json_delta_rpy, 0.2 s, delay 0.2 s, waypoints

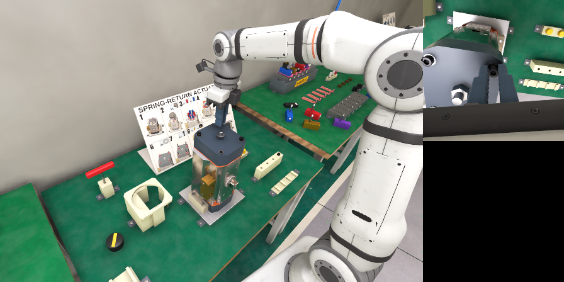R 511 27 1045, 0 0 -100, 41 -91 0, 12. Base. Camera 59 390 1451, 61 -46 -65, -54 -84 8

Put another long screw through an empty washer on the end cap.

{"arm": {"position": {"x": 2.0, "y": -0.3, "z": -0.8}, "rotation": {"roll": 0.0, "pitch": 0.1, "yaw": -50.3}, "grip": 0.07}}
